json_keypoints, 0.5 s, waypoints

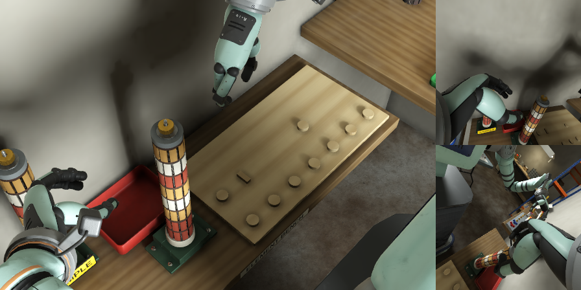R 394 -14 379, 0 0 -100, -23 97 0, 23, tips 13 15 90, 14 64 91, 5 36 62. L 399 220 390, 8 -81 -57, -100 -9 -1, 40, tips 13 -13 104, 18 -65 105, 4 -66 105. Base. Camera 32 378 949, 44 -43 -79, -71 -70 -2
{"right": {"points": [393.8, -14.6, 498.5, 399.0, -35.1, 378.5, 389.0, 6.4, 378.6], "thumb": [13.3, 14.8, 90.4], "index": [13.8, 63.8, 91.2], "middle": [5.3, 36.1, 61.8]}, "left": {"points": [389.3, 317.9, 459.2, 369.1, 217.4, 390.0, 428.5, 222.8, 390.5], "thumb": [12.8, -13.3, 104.4], "index": [17.7, -65.1, 105.1], "middle": [3.5, -66.0, 104.8]}, "base": [0.0, 0.0, 0.000]}

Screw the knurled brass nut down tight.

{"done": true}
